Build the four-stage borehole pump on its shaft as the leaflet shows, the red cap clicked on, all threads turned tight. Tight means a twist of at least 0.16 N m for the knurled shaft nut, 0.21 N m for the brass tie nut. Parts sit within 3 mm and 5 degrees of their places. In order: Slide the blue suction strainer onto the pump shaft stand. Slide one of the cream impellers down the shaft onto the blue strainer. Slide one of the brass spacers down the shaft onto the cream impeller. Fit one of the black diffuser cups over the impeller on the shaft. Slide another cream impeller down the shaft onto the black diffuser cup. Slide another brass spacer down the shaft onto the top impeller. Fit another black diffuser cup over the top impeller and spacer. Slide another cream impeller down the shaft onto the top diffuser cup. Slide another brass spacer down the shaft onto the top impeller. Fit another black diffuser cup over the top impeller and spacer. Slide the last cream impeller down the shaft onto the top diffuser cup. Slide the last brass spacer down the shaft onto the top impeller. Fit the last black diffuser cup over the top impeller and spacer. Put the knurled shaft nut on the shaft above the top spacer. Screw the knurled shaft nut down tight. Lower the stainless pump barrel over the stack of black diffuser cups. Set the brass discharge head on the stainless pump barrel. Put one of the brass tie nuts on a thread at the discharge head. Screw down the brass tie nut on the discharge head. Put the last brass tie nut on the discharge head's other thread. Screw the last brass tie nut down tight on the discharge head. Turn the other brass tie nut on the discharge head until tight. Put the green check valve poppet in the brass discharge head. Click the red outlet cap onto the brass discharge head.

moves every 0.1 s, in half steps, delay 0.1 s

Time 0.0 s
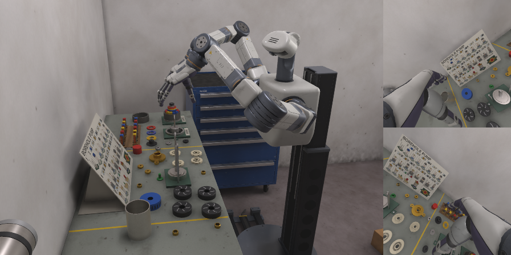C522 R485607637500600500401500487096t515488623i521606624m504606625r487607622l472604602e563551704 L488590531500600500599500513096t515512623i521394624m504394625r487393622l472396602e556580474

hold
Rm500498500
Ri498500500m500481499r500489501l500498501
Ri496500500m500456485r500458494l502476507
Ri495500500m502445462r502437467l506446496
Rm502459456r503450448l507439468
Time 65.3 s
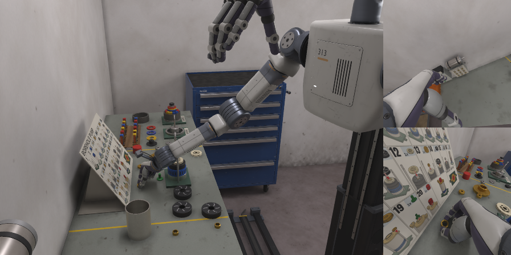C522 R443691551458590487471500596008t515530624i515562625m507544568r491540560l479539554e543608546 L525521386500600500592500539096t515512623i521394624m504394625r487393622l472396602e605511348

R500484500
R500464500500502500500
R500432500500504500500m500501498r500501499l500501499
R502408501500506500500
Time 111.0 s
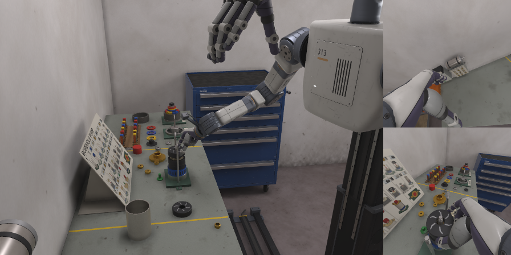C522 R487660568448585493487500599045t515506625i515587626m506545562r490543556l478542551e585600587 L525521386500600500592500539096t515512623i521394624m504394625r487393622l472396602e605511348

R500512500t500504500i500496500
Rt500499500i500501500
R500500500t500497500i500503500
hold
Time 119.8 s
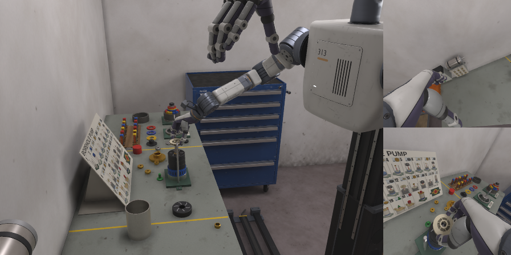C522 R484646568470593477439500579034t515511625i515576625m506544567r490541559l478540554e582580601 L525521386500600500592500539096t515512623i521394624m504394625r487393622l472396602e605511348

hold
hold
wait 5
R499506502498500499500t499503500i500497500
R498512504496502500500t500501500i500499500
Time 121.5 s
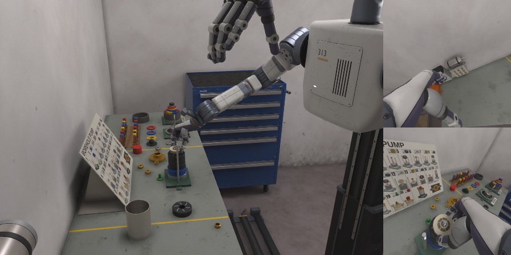C522 R484656568470592476440501580035t515511625i515577625m506544567r490541559l478540554e583586598 L525521386500600500592500539096t515512623i521394624m504394625r487393622l472396602e605511348

R500514500t501494500i501509500m500500504r500500502l500499502
Rt500495500m500500506r500500504l500499504
Rt499500500i500503500m500500506r500500504
Rt499502500r500500504l501500503
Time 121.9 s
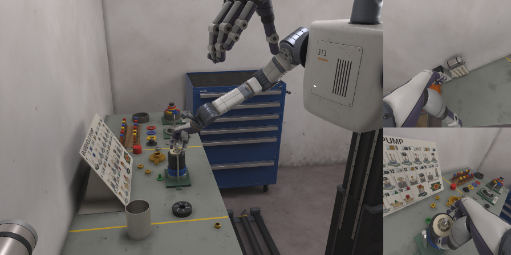C522 R484658568470592476440501580044t515506625i516586625m506543572r490540563l478539557e583587598 L525521386500600500592500539096t515512623i521394624m504394625r487393622l472396602e605511348

Rm500500502
Rr500500502
Rt500501500l500500501
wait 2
R500478500t500510500i499488500
R500454500
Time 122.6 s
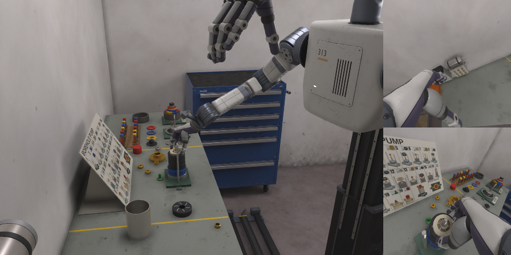C522 R484658568470592476440501580041t515508625i515585626m506543574r490540566l479539559e583586598 L525521386500600500592500539096t515512623i521394624m504394625r487393622l472396602e605511348

R500424500t500510500i500489500e496452526
R502408494t500509500i500494500e495444528
R508404480498498499500t500500499e496448524
R518418462498496499500t501503499i501492499m500500498r500500498l500500498
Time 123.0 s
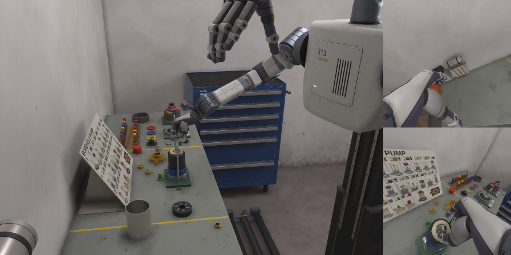C522 R484642568470592476440501580022t515521625i515572626m506543574r490540566l479539559e583577603 L525521386500600500592500539096t515512623i521394624m504394625r487393622l472396602e605511348

R530448437500492500500t500501500i500497500m500500501r499500500l500499500
R539480415500490500500t501506500i501495499m500500499r500500499l500500499e495510496
R546512404499488502500t500503500i500502500m500500501r500500501l500500501e490524487
R546530404499488502500r500500501e491538481
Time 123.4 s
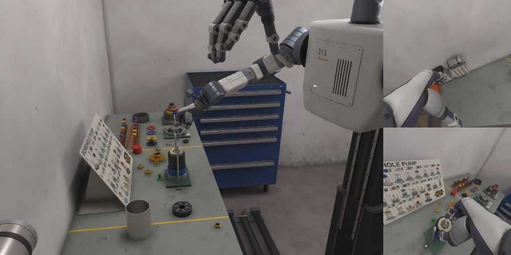C522 R491633554471592474435502576016t515524624i516567625m506543573r490540565l478539559e582577603 L525521386500600500592500539096t515512623i521394624m504394625r487393622l472396602e605511348

R544544408499490502500e497554471
R542550407497490501500e503566462
R542554407497488501500e510570454
R544556410497488501500e515572452
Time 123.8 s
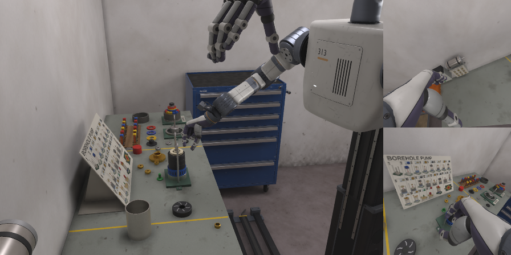C522 R500642535472591471430501571017t515524624i516569625m506543574r490540566l478539559e582590595 L525521386500600500592500539096t515512623i521394624m504394625r487393622l472396602e605511348

R543558412499488502500e519568447
R542558413499488502500e520564446
R542560413499488502500e522560442
R542562413497488501500e522556442
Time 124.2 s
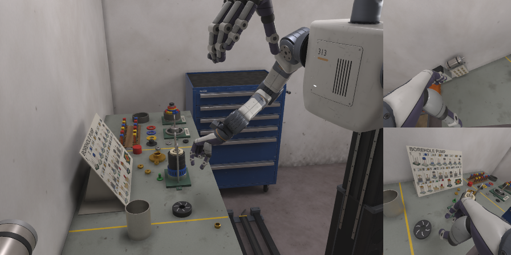C522 R508654517473591468424500565017t515524624i516569625m506543574r490540566l478539559e586604584 L525521386500600500592500539096t515512623i521394624m504394625r487393622l472396602e605511348

R540562417497490501500e520550441
R541566415498490499500e521546439
R540568419499488502500e518542440
R538570423499488502500e517536442
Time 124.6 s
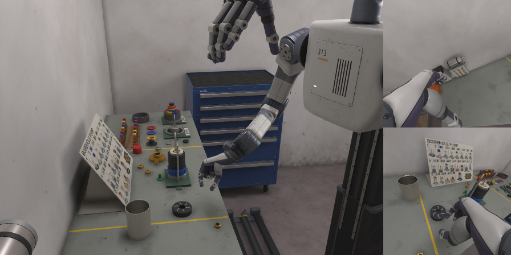C522 R517667500475591466420501560017t515524624i516569625m506543574r490540566l478539559e590613572 L525521386500600500592500539096t515512623i521394624m504394625r487393622l472396602e605511348

R533574431499488502500e513530447
R528572442497490501500e511524453
R518564462497492501500
R509548482500494500500
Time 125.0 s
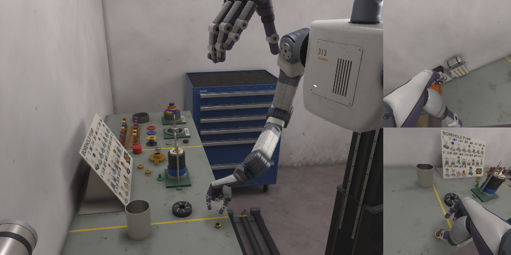C522 R523681486477590463415500553017t515524624i516569625m506543574r490540566l478539559e592618562 L525521386500600500592500539096t515512623i521394624m504394625r487393622l472396602e605511348

R504524495
R502508501
hold
hold
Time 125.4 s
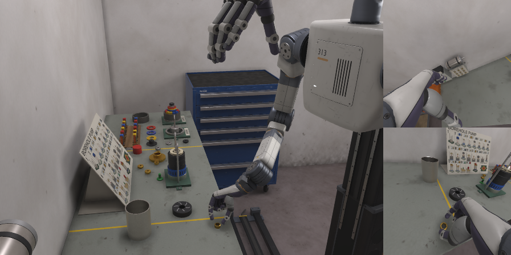C522 R524686485477590463414500551017t515524624i516569625m506543574r490540566l478539559e593619561 L525521386500600500592500539096t515512623i521394624m504394625r487393622l472396602e605511348

hold
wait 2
R498510499
R498520499
R500524500
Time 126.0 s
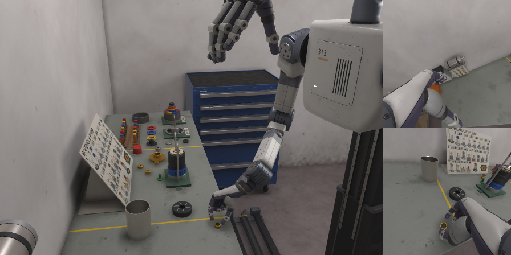C522 R524688485478590463414500551017t515524624i516569625m506543574r490540566l478539559e592619560 L525521386500600500592500539096t515512623i521394624m504394625r487393622l472396602e605511348

R500522500
R500514500
hold
hold
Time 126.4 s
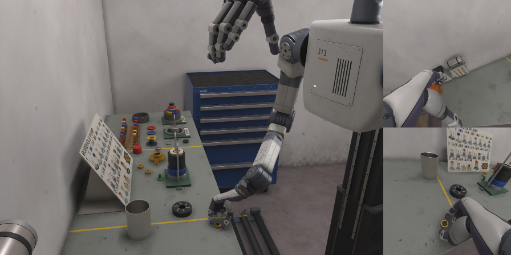C522 R524691485477590463414500551017t515524624i516569625m506543574r490540566l478539559e593620559 L525521386500600500592500539096t515512623i521394624m504394625r487393622l472396602e605511348

Rt500504500i500496500
hold
Ri500496500
Rt500503500i500496500
Rt500503500i500496500
Rt500503500i500495500
Rt499500500i500499500
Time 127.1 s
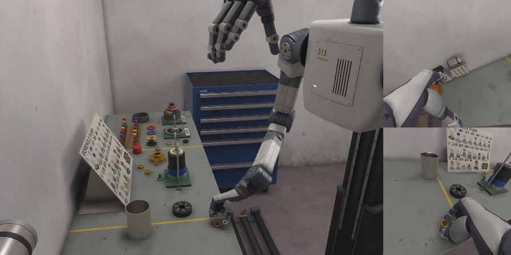C522 R524691485477590463414500551009t516529624i516563626m506543574r490540566l478539559e593620559 L525521386500600500592500539096t515512623i521394624m504394625r487393622l472396602e605511348

Rt500504499i500495498m500500499r500500499l501500499
Rt500506498i500494498m500500497r500500497l501500497
Rt501508498i501493498
Rm500500497r500500497l501500497
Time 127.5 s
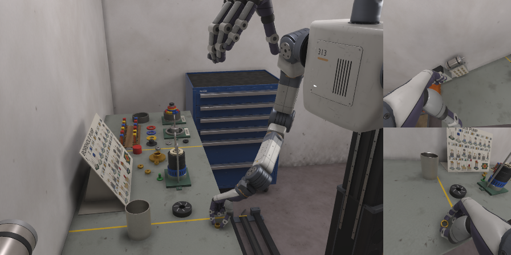C522 R524691485477590463414500551008t515530624i515562625m506544572r490540563l479539557e593620559 L525521386500600500592500539096t515512623i521394624m504394625r487393622l472396602e605511348

Rm500500497r500500497l501500498
Rm500500497l500500498
Rm500500497r500500497l500500498
R500492500
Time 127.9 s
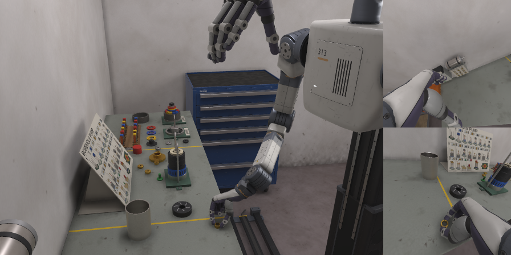C522 R524691485477590463414500551008t515530624i516562625m507544568r490540560l479539554e593620559 L525521386500600500592500539096t515512623i521394624m504394625r487393622l472396602e605511348

R500478500m500500497r500501498l500501498
R499466502500504500500e498496510
R498462504500506500500
R494460515500510500500m500501499r500501499l500501499
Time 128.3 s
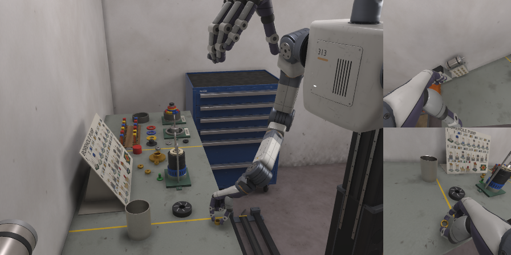C522 R524685485477590463415500553008t515530624i516562625m507544565r490541559l478540553e593619561 L525521386500600500592500539096t515512623i521394624m504394625r487393622l472396602e605511348

R488460534500516500500
R480456559500522500500
R473452577500526500500e503478540
R470450589500528500500e499474545
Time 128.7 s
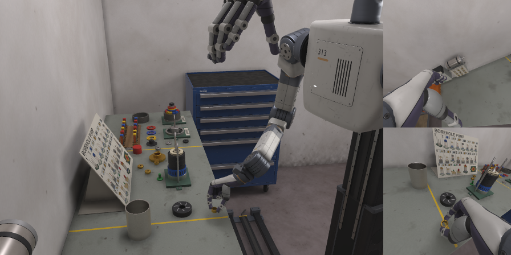C522 R520676496472590467424500564008t515530624i516562625m507545565r490542558l478541552e594616566 L525521386500600500592500539096t515512623i521394624m504394625r487393622l472396602e605511348

R466452594499528502500e501474546
R468454595500528500500e502476542
R466452594500528500500e499474539
R468450595500528500500e498474536
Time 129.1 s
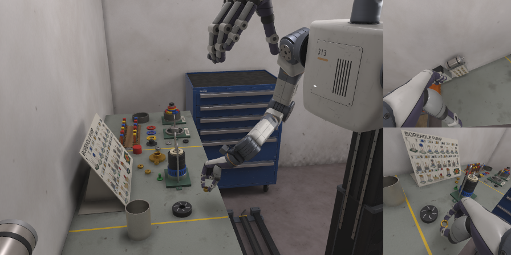C522 R513666515466590472438500578008t515530624i516562625m507545565r490542558l478541552e594611575 L525521386500600500592500539096t515512623i521394624m504394625r487393622l472396602e605511348

R466452594502528501500e496474535
R468454595502528501500e495474533
R466454594500528500500e494474530
R467454597500528500500e495474528
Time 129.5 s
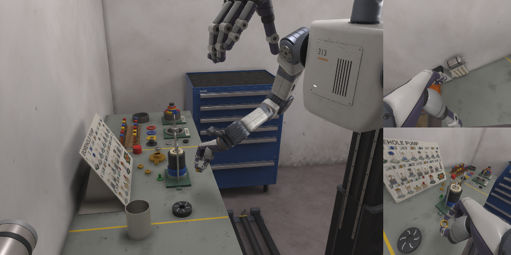C522 R506657535461590480454500589008t515530624i516562625m507545565r490542558l478541552e594605582 L525521386500600500592500539096t515512623i521394624m504394625r487393622l472396602e605511348

R465454596502528501500e491476527
R467454597502530501500e490478524
R466452594500530500500e487480521
R464456589500528500500e483484515
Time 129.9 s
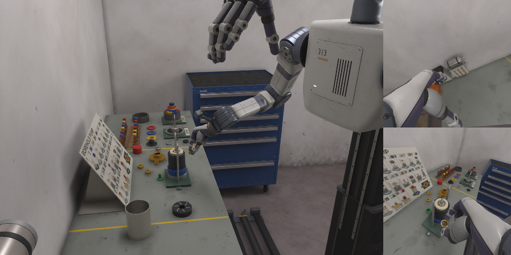C522 R499647555458590488473500596008t515530624i516562625m507545565r490542558l478541552e592601587 L525521386500600500592500539096t515512623i521394624m504394625r487393622l472396602e605511348

R458464582500524500500e477490510
R450478564502520501500e465498501
R441496532502512501500
R447514508
